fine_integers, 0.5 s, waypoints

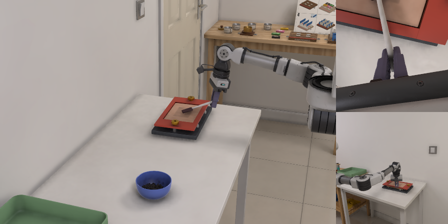R 677 -382 74, 16 8 -98, 46 -89 0, 8. Base. Camera 276 1358 825, 30 -86 -41, -95 -33 0
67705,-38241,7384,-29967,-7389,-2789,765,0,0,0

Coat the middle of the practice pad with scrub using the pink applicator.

67735,-41608,7356,-30185,-7355,-2015,28,-13,-4,0
